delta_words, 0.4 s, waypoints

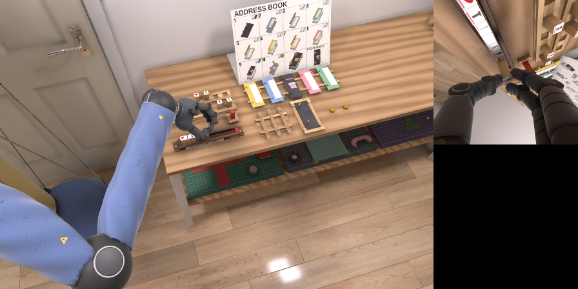R -38 960 647, 60 77 20, 10 -32 94, 7, tips 0 -15 176, 15 18 178, -15 11 176. Base. Camera 1067, -1 86 51, 100 2 0

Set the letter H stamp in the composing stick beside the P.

R down 27 tipaway 0 close 7t500505498i500492497m500500500 B500500500
